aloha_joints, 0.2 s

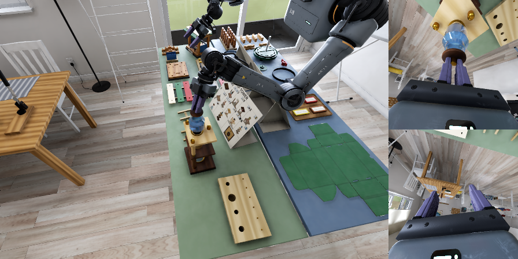R joints 48 54 -46 117 -72 -52 103, 567 -270 467, 71 -3 -71, -25 92 -29, 74. L joints 33 13 -18 93 11 -104 36, 629 270 434, 35 24 -91, -57 83 0, 14. Torso joints 786. Base. Camera 718 808 974, -9 -62 -78, -98 18 -3
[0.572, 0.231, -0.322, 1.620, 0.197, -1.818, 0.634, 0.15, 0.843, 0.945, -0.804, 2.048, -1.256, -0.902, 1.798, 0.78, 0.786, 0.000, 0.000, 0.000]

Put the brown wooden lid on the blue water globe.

[0.569, 0.231, -0.323, 1.618, 0.198, -1.814, 0.635, 0.00, 0.843, 0.945, -0.804, 2.048, -1.256, -0.902, 1.798, 0.78, 0.786, 0.000, 0.000, 0.000]
